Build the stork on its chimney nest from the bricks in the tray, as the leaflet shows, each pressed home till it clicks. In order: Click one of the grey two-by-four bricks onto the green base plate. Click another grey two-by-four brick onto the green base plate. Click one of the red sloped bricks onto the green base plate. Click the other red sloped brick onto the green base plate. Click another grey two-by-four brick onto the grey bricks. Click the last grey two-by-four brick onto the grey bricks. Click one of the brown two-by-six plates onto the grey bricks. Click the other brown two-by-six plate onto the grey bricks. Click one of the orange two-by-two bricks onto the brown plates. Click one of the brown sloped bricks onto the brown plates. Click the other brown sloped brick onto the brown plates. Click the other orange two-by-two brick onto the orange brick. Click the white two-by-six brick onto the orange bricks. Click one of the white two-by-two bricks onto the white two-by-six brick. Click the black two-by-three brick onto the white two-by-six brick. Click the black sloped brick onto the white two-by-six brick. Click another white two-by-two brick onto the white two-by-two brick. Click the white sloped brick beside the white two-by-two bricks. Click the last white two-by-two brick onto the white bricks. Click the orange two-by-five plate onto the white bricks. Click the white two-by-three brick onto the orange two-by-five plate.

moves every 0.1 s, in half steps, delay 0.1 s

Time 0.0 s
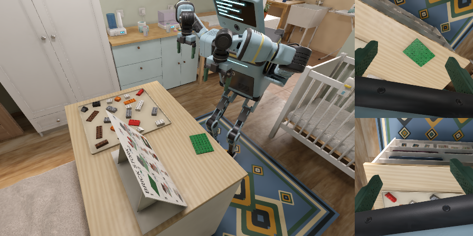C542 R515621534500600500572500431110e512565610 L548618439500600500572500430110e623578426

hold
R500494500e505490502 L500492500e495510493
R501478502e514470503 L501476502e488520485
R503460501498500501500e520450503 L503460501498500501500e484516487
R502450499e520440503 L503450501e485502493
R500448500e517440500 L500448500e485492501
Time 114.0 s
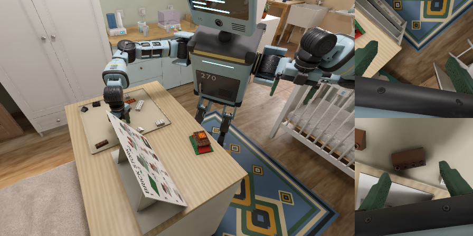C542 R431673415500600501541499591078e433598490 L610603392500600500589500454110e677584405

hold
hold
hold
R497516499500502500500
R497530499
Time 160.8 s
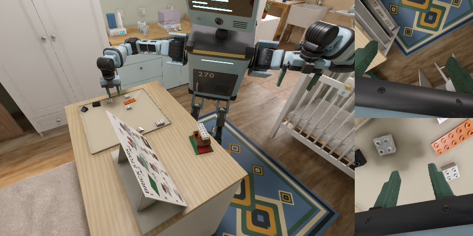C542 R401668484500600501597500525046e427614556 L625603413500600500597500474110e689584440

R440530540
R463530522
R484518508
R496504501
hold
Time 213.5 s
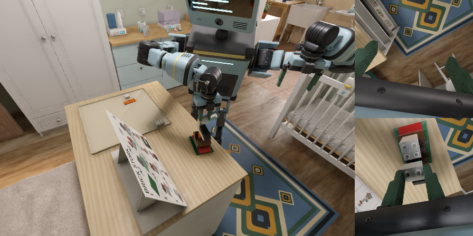C542 R535644403499600500597501526031e469581445 L625603413500600500597500474110e688584439

R500506500500500500500
hold
hold
hold
R499504498
R499512496
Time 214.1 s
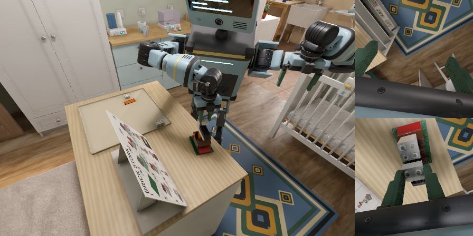C542 R535645403499600499597501526031e469582445 L625603413500600500597500474110e688584439

R499524496
R499530498
R500524500
R499514503
R499510503
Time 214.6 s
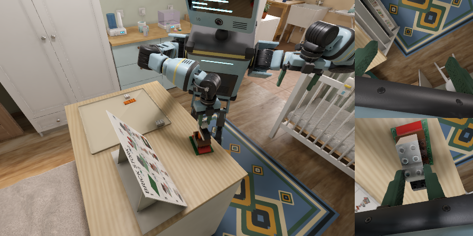C542 R534650403499600499597501526031e469585444 L625603413500600500597500474110e688584439

R500510500
R500512500
R500516500
R500520500
R500520500
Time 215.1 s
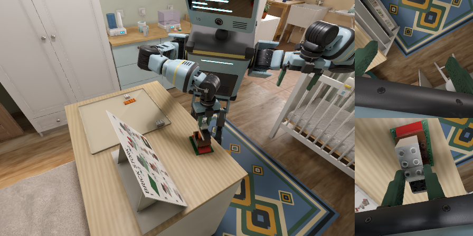C542 R534652403499600499597501526031e469586444 L625603413500600500597500474110e688584439

R500520500
R500518500
R500512500
R500504500
hold
hold
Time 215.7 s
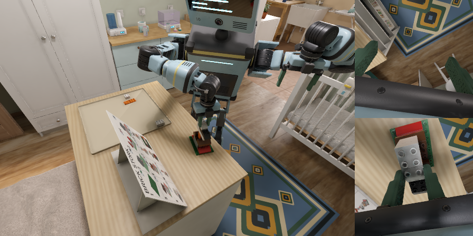C542 R534652403499600499597501526031e469586444 L625604413500600500597500474110e688584439

hold
hold
R500500500
hold
hold
hold
R500500500500500500515
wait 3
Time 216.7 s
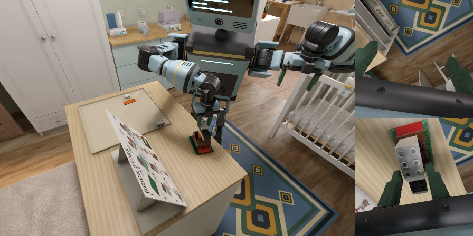C542 R534652403499600499597501526045e469586444 L625603413500600500597500474110e688584439

R500490500
R500464500
R486446509500498500500
R455456534500496500500
R429476554500494500500e424484548
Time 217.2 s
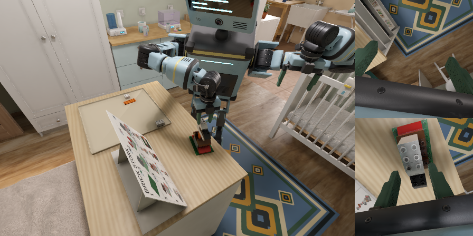C542 R533646404499600499597501526046e468583445 L625603412500600500597500474110e688584439

R412494563500494500500e415490559
R411506565502494499500e411502565
R410512568502494499500e417510569
R411506565500494500500
R410510568501496502500
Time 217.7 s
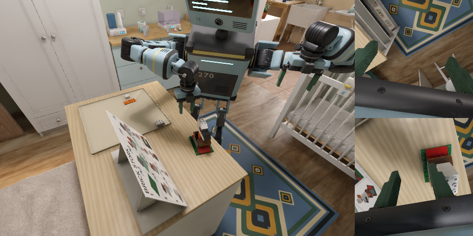C542 R511644420500600499595501532046e445582461 L625603413500600500597500474110e688584439

R410512568503496501500
R410512568503494501500e434522597
R413514569502494499500e443522605
R415514570500494500500e450528611
R416516572501494502500e457536614
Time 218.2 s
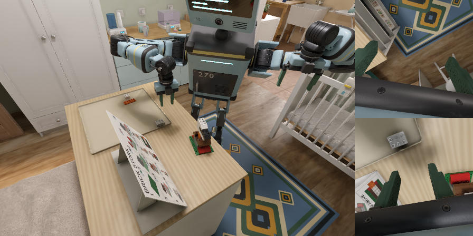C542 R487647438500600499593500536046e426588486 L625603413500600500597500474110e688584439

R418518573501494502500e468538619
R417522576503494501500
R419522575502494499500
R421524574
R422526576501496502500
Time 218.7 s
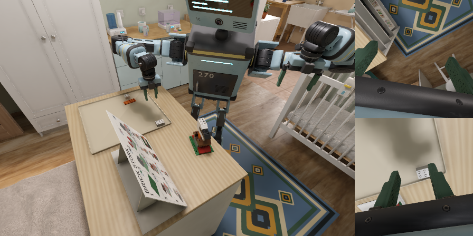C542 R464652457500600499591500542046e417599520 L625603413500600500597500474110e688584439

R424526576501494502500
R424528577501494502500e538552618
R425528579501494502500
R429530580500494500500
R428530580502494499500
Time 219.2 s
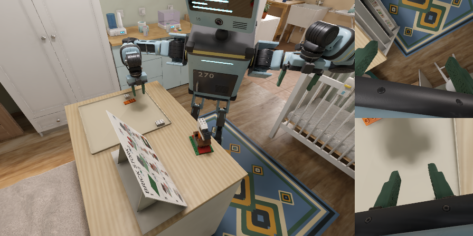C542 R443659478500600499589500546046e425613553 L625603413500600500597500474110e688584439

R427530579503494501500e555526580
R427530579501494502500e556522569
R429530578e553518557
R437532571501496502500e544512543
R454538549501494502500
